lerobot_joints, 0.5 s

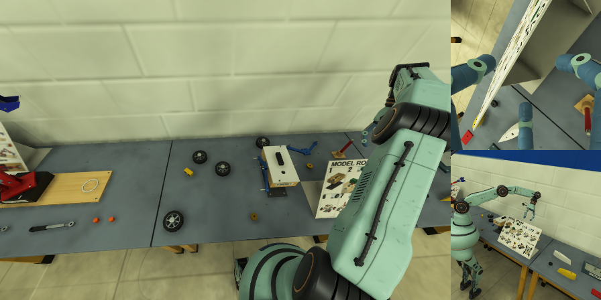R joints 41 55 40 -17 104 -42, 394 -446 303, -49 0 -87, 87 -1 -49, 72, tips 0 -44 146, 38 22 147, -38 22 147. Torso joints 322. Base. Camera 43 204 767, 62 -4 -78, -7 -100 0
{"j1.pos": 41.1, "j2.pos": 55.4, "j3.pos": 39.9, "j4.pos": -16.7, "j5.pos": 103.8, "j6.pos": -41.8, "grip.pos": 51, "thumb_x.pos": 0.0, "thumb_y.pos": -44.3, "thumb_z.pos": 146.4, "index_x.pos": 38.4, "index_y.pos": 22.1, "index_z.pos": 146.7, "middle_x.pos": -38.2, "middle_y.pos": 21.7, "middle_z.pos": 147.0, "t1.pos": 322.1, "forward.pos": 0.0, "left.pos": 0.0, "turn_left.pos": 0.0}

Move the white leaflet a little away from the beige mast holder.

{"j1.pos": 41.6, "j2.pos": 53.8, "j3.pos": 44.6, "j4.pos": -16.6, "j5.pos": 100.8, "j6.pos": -41.4, "grip.pos": 48, "thumb_x.pos": 0.0, "thumb_y.pos": -38.4, "thumb_z.pos": 146.4, "index_x.pos": 33.6, "index_y.pos": 19.2, "index_z.pos": 146.7, "middle_x.pos": -32.8, "middle_y.pos": 18.8, "middle_z.pos": 147.0, "t1.pos": 322.1, "forward.pos": -0.1, "left.pos": -0.1, "turn_left.pos": 0.0}
